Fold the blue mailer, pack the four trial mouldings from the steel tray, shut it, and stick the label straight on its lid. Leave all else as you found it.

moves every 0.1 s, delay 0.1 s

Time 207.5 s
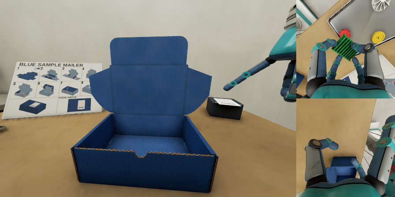C515 R567512297500600500424500435046t500470611i597500608m500529611r403500608e631456263 L367522307500600501402500479035t500527623i536500625m500478626r465500625e357453236 E500514

L552485507500496500500
L552489507500495499500
L553493506500494499500
L554496506500494500500
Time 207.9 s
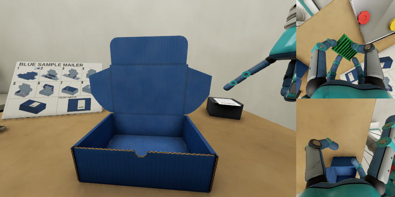C515 R567512297500600500424500435046t500470611i597500608m500529611r403500608e631456263 L389517310500600500404500472035t500527623i536500625m500478626r465500625e361451245 E500514

R500499500 L555498506500495500500e515492530
L554498506500495499500e518491531
L554498504500494499500
L555499501500494500500
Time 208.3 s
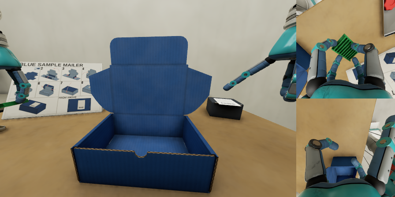C515 R567512298500600500424500435046t500470611i597500608m500529611r403500608e631456263 L413517313500600500407500464035t500527623i536500625m500478626r465500625e368448258 E500514

L555499499500494500500
L555499498500494500500
L554499496501494499500e531492529
L554499494501494499500e533491527
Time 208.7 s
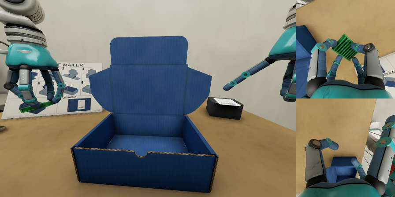C515 R567512298500600500424500435046t500470611i597500608m500529611r403500608e631456263 L436517312500600500410500456035t500527623i536500625m500478626r465500625e380445272 E500514

L553498491500494500500e536492526
L554498490500494500500e538494525
L554499489500494499500e540496523
L553500488500494499500e542495520
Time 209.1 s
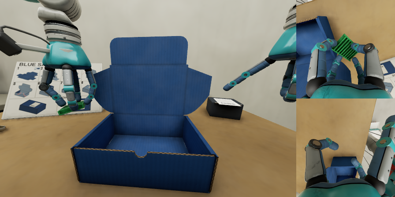C515 R567512298500600500424500435046t500470611i597500608m500529611r403500608e631456263 L460517309499600500414499448035t500527623i536500625m500478626r465500625e396442283 E500514

L553500487500494500500
L553500487500494500500
L553501488500494499500
L553502488500495499500e549501510
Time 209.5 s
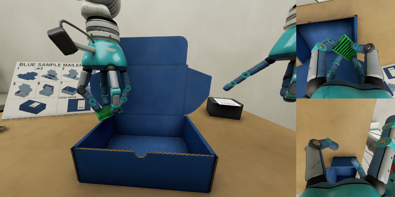C515 R567512298500600500424500435046t500470611i597500608m500529611r403500608e631456263 L486518303500600499420499440035t500527623i536500625m500478626r465500625e416441290 E500514

L553503487500495500500e551500506
L552503487501495500500e550502503
L543502489501496499500e541504501
L531501492500497499500e529504500
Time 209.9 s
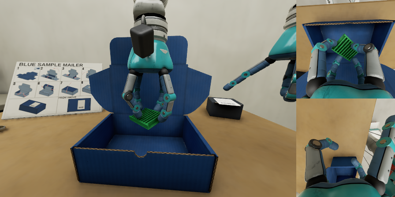C515 R567512298500600500424500435046t500470611i597500608m500529611r403500608e631456263 L504520299499600500424499435035t500527623i536500625m500478626r465500625e437442291 E500514

L516500496e515502499
hold
hold
hold
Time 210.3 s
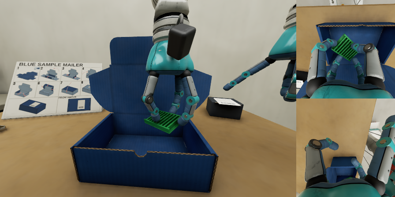C515 R567512298500600500424500435046t500470611i597500608m500529611r403500608e631456263 L508520298500600499425500434035t500527623i536500625m500478626r465500625e441442291 E500514

hold
hold
L500499500
hold
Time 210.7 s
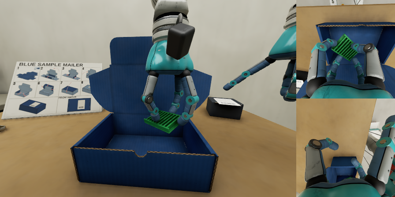C515 R567512298500600500424500435046t500470611i597500608m500529611r403500608e631456263 L508520298500600500425500434035t500527623i536500625m500478626r465500625e441442291 E500514

hold
hold
L501515509
L502533516
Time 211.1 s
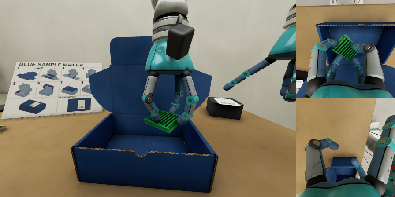C515 R567512298500600500424500435046t500470611i597500608m500529611r403500608e631456264 L509525301500600500425500434035t500527623i536500625m500478626r465500625e441444292 E500514

L501545513
L500546504501500500500e510526507
L500536499e508518504
L500524499
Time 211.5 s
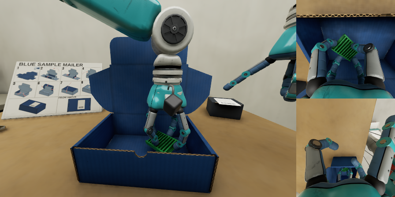C515 R567512298500600500424500435046t500470611i597500608m500529611r403500608e631456263 L509541303500600500425500434035t500527623i536500625m500478626r465500625e445455295 E500514

L500515500
L500511499
L500507499
L499506499i493500499r503500500
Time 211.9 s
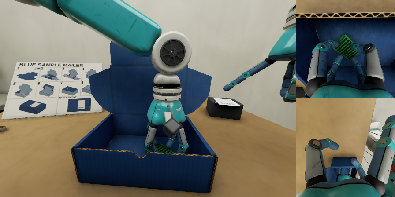C515 R567512298500600500424500435046t500470611i597500608m500529611r403500608e631456264 L509546303500600500425500434033t500526623i531500624m500480625r475500623e446459296 E500514

Li492500499m500503499r504500499
Lm500506499
Lm500508498
Lt500501501i493500499r501500500
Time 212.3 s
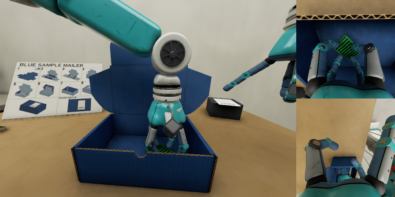C515 R567512298500600500424500435046t500470611i597500608m500529611r403500608e631456264 L509546303501600500424500435030t500526623i531500624m500483625r478500622e446459296 E500514

Lt500510500i510500500m500491500r489500501
Lt500521499i518500500r484500502
Lt500522499i520500501m500492499r484500502
Lt500521499i520500501m500489500r481500503
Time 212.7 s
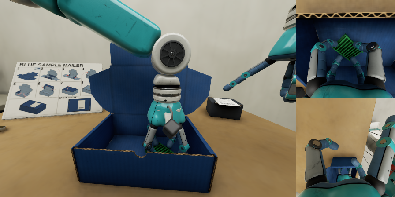C515 R567512298500600500424500435046t500470611i597500608m500529611r403500608e631456264 L509547303500600500425500434054t500542623i543500625m500476624r473500621e446459296 E500514

Lt500501500i512500499m500486501r481500503
Lt500492501i503500499m500487501r481500503
Lt500489501i498500499r481500502
Lt500492501i496500500r481500502
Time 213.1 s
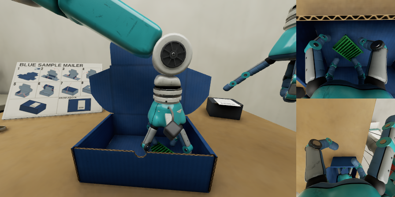C515 R567512298500600500424500435046t500470611i597500608m500529611r403500608e631456264 L509547303500600501425500434065t500540623i552500624m500462625r466500622e446459296 E500514

Lr481500501
Lr481500501
Lr481500499
Lt500501500r492500500
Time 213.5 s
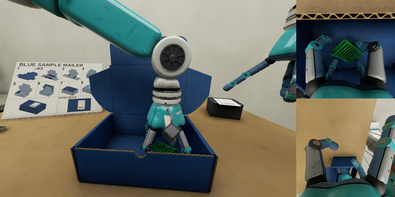C515 R567512298500600500424500435046t500470611i597500608m500529611r403500608e631456263 L509548303500600500425500434063t500538623i550500624m500461625r446500622e446459296 E500514

Lm500499499r500500501
Lt500502500i500500499r505500501
hold
L500496499t500502500i494500499m500498499r508500500
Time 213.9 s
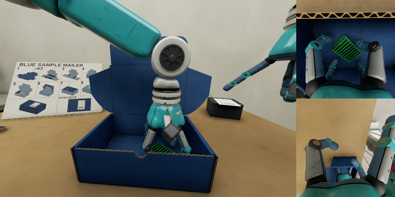C515 R567512298500600500424500435046t500470611i597500608m500529611r403500608e631456263 L509548303500600500425500434065t500539623i549500623m500461624r449500623e446459296 E500514

L500490499i496500500r511500500
L500482499i495500500r505500500
L501475499i495500500r505500500
L500465497r503500500e496479495
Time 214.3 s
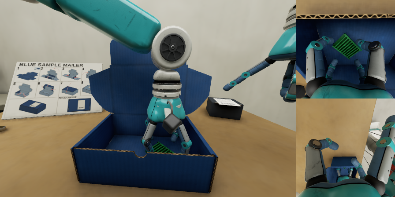C515 R567512298500600500424500435046t500470611i597500608m500529611r403500608e631456263 L509541303500600500425500434068t500540623i544500623m500459623r456500623e445456295 E500514

L500455494e492473493
L499452485e492470491
L498457472i499500500e493469489
L491467465r501500500
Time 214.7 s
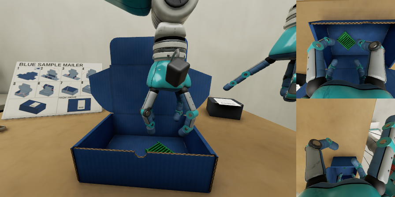C515 R567512298500600500424500435046t500470611i597500608m500529611r403500608e631456263 L508523297500600500425500434068t500540623i541500623m500459623r458500623e441443291 E500514

L481479465
L469488478
L458494501500499500500
R500499499 L452498517e453499497
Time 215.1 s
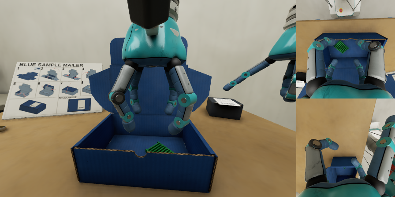C515 R567512298500600500424500435046t500470611i597500608m500529611r403500608e631456263 L493517290500600501425501434068t500540623i541500623m500459623r459500623e429436289 E500514

L450500523499499500500e452502495
L451499523
L451498523500499501500
L451498523500498501500
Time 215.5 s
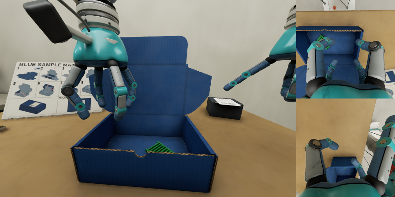C515 R568512297500600500424500435046t500470611i597500608m500529611r403500608e631456263 L472517300500600500426500433068t500541623i541500623m500459623r459500623e408438286 E500514

L451499523
L450499521e461505483
L449498517500499500500e463504480
L448498512500498500500e463505477
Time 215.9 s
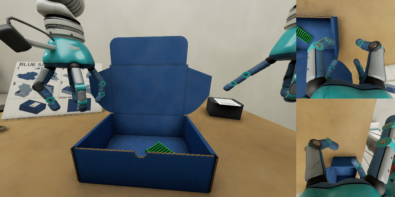C515 R568512297500600500424500435046t500470611i597500608m500529611r403500608e631456263 L453517307500600500427500432068t500540623i541500623m500459623r459500623e391441278 E500514

L447499509e465507475
L446499507500499501500e467507473
L446498506e469507472
L446498505500498501500e472507472
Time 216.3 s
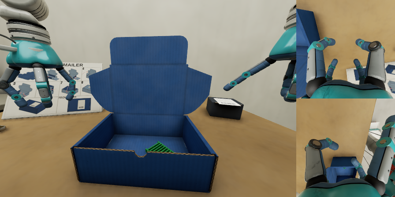C515 R568512297500600500424500435046t500470611i597500608m500529611r403500608e631456263 L427517311500600500428500430068t500540623i541500623m500459623r459500623e376444267 E500514

L446498505e476507473
L446499505e479507473
L446499505500499500500
L447499502
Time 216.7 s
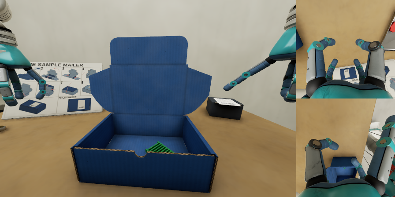C515 R567512297500600500424500435046t500470611i597500608m500529611r403500608e631456263 L404516313500600500430500429068t500540623i541500623m500459623r459500623e367447255 E500514

L446498498500499500500
L446498493500498501500
L447498490
L447499488
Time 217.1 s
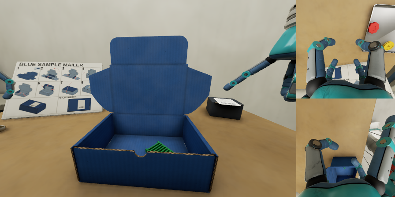C515 R568512297500600500424500435046t500470611i597500608m500529611r403500608e631456263 L383516311500600500431500428068t500540623i541500623m500459623r459500623e360450244 E500514

L448499487500499500500
L448499486
L447498486500499500500
L447498487
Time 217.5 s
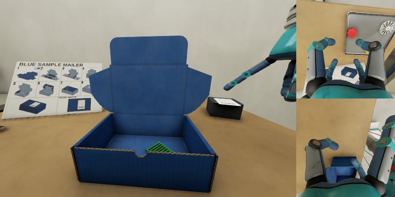C515 R568512297500600500424500435046t500470611i597500608m500529611r403500608e631456263 L360516305500600500432500427068t500540623i541500623m500459623r459500623e357453234 E500514

L448499487
L448501487500499501500
L448505488
L453515491500499500500
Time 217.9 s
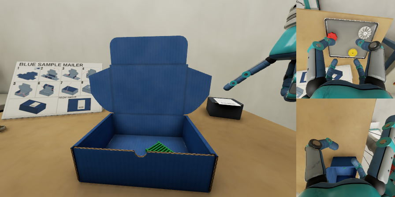C515 R568512297500600500424500435046t500470611i597500608m500529611r403500608e631456263 L338517300500600500433500426068t500541623i541500623m500459623r459500623e356454231 E500514

L460528495e501504514
L469533498e502504517
L479529500
L488520499
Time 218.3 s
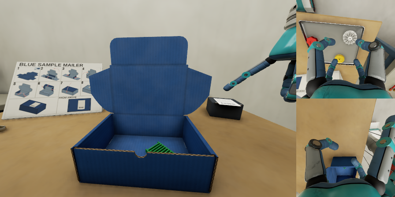C515 R568512297500600500424500435046t500470611i597500608m500529611r403500608e631456263 L324531298500600500433500426068t500541623i541500623m500459623r459500623e356457237 E500514

L495508500
hold
hold
hold
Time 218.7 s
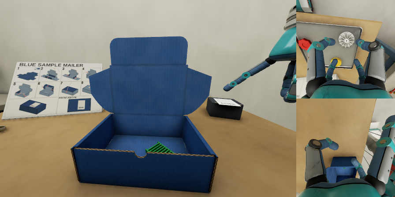C515 R568512297500600500424500435046t500470611i597500608m500529611r403500608e631456263 L322533298500600500433500426068t500541623i541500623m500459623r459500623e357458239 E500514

Lt500501500r483500500
hold
L500499499r480500498
Lr482500497
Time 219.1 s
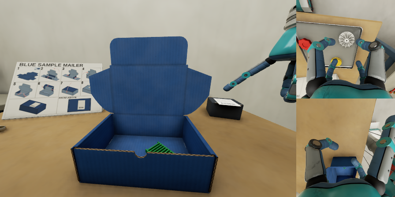C515 R568512297500600500424500435046t500470611i597500608m500529611r403500608e631456263 L322533299500600500433500426069t500541623i541500623m500459623r444500623e357458239 E500514

Lr486500497
Lr489500498
Lr492500499
Lr493500499
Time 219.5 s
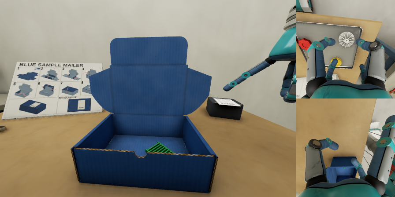C515 R568512297500600500424500435046t500470611i597500608m500529611r403500608e631456263 L322533298500600500433500426069t500541623i541500623m500459623r428500621e357458239 E500514

Lr493500499
Lr493500498
Lr493500497
Lr492500497
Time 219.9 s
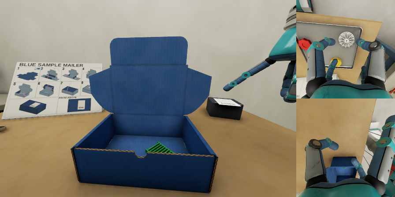C515 R568512297500600500424500435046t500470611i597500608m500529611r403500608e631456263 L322533298500600500433500426069t500541623i541500623m500459623r419500618e357458239 E500514

L500500499r494500497
L499509497501499500500
L498519495
L498525494
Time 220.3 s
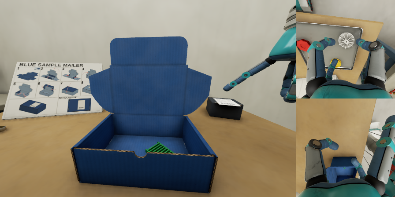C515 R568512297500600500424500435046t500470611i597500608m500529611r403500608e631456263 L322539297500600500434500425069t500541623i541500623m500459623r414500616e356459239 E500514

L499525496
L500520498
L499514498
L500510499
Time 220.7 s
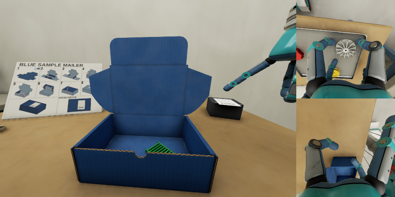C515 R568512297500600500424500435046t500470611i597500608m500529611r403500608e631456263 L321546296500600500434500425069t500541623i541500623m500459623r414500616e356462241 E500514

L500508500
hold
L500501499m500499500
hold
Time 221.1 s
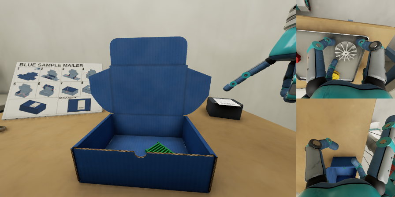C515 R568512297500600500424500435046t500470611i597500608m500529611r403500608e631456263 L321548297500600501434500425069t500541623i541500623m500459623r414500616e356463242 E500514

Lt500499499i500500501m500498500
Lt500498498
L500499499i501500501m500498500
L500497499t500501500m500499500
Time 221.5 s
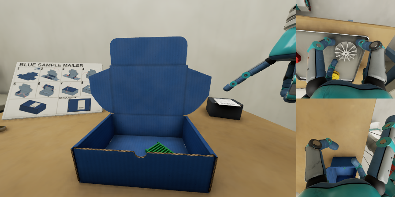C515 R568512297500600500424500435046t500470611i597500608m500529611r403500608e631456263 L322548296500600500434500425069t500539622i541500623m500458623r414500616e356463242 E500514

Lt500502501m500501500
L499497500m500501500
hold
Li500500499
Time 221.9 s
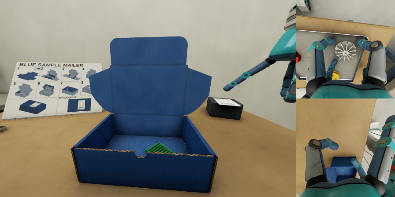C515 R568512297500600500424500435046t500470611i597500608m500529611r403500608e631456263 L321548297500600500434500425070t500542623i542500624m500458623r414500616e356462241 E500514

Lt500492500m500509500
Lt500490500m500511501
Lm500511501
Lm500511500
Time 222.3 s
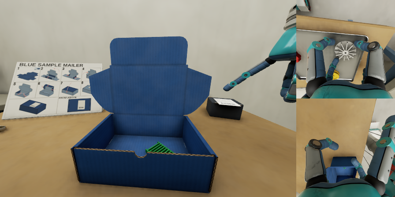C515 R568512297500600500424500435046t500470611i597500608m500529611r403500608e631456263 L321548297500600500434500425053t500533623i542500623m500467624r414500616e356462241 E500514

Lm500512499
Lt500497500m500512499
Lt500493499m500512499
L500499499t500490498m500513498
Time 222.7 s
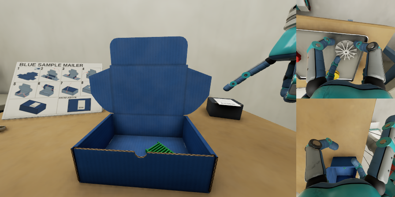C515 R568512297500600500424500435046t500470611i597500608m500529611r403500608e631456263 L321547297500600501434500425049t500534624i542500623m500472625r414500616e356462241 E500514

Lt500487497m500513497
Lt500486496
Lt500485496
hold
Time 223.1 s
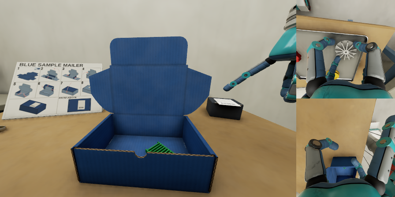C515 R568512297500600500424500435046t500470611i597500608m500529611r403500608e631456263 L321547297500600501434500425048t500532624i542500623m500471626r414500616e356462241 E500514

hold
L501497499
L500494499
L500489500
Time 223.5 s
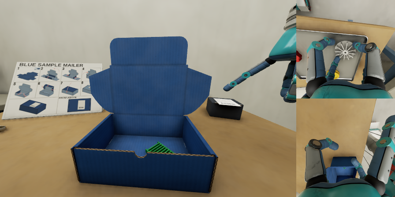C515 R568512297500600500424500435046t500470611i597500608m500529611r403500608e631456263 L321546296500600500434500425048t500530624i542500623m500469627r414500616e356462240 E500514

L500485500
L501480499
L500477499
L500484499
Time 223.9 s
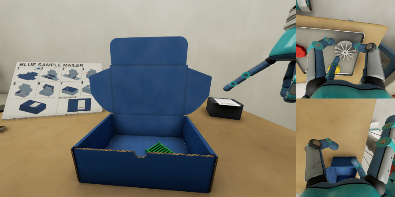C515 R568512297500600500424500435046t500470611i597500608m500529611r403500608e631456263 L321538296500600501434500425048t500530624i542500623m500469627r414500616e356460238 E500514

hold
hold
hold
L503487500
L509477501
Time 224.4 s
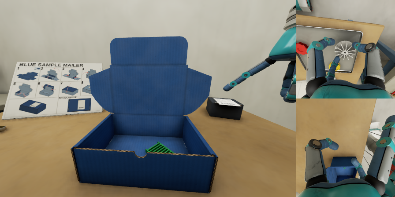C515 R568512297500600500424500435046t500470611i597500608m500529611r403500608e632456263 L322536297500600500434500425048t500530624i542500623m500469627r414500616e356459237 E500514

L525474504
L540477507
L547479509
L549481509500501500500
